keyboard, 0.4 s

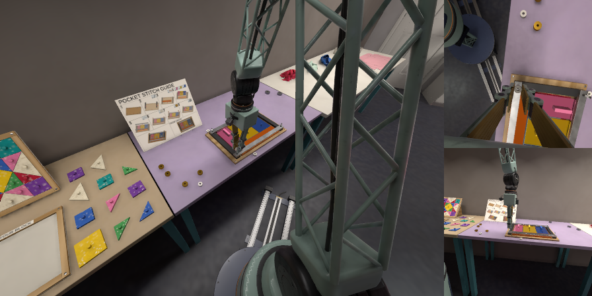R 80 608 564, 0 100 0, -62 0 79, 21. Base. Head -13 48. Camera 705, 0 74 67, 100 0 0

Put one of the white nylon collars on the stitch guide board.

> f10 x21
